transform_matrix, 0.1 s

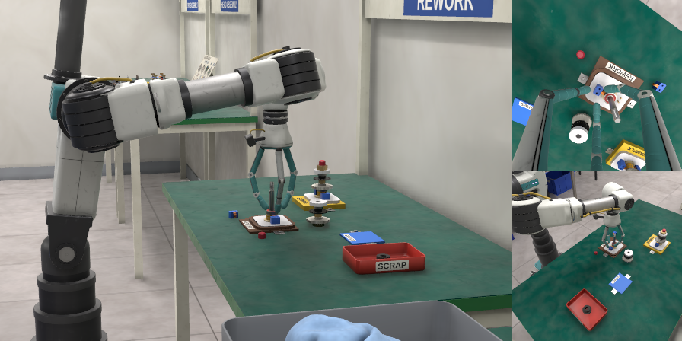R 511 151 60, 0 0 -100, 6 100 0, 33, tips 0 -21 200, 20 12 200, -22 12 200. Camera -47 -1779 533, 25 95 -19, 97 -26 0
matrix: -0.998 0.055 0.002 0.511 0.055 0.998 0.002 0.151 -0.002 0.002 -1.000 0.060; gripper: 0.033; thumb: 0.000 -0.021 0.200; index: 0.020 0.012 0.200; middle: -0.022 0.012 0.200

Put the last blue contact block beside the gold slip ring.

matrix: -0.998 -0.059 -0.001 0.508 -0.059 0.998 -0.006 0.156 0.002 -0.006 -1.000 0.129; gripper: 0.036; thumb: 0.000 -0.024 0.200; index: 0.022 0.012 0.200; middle: -0.021 0.012 0.200
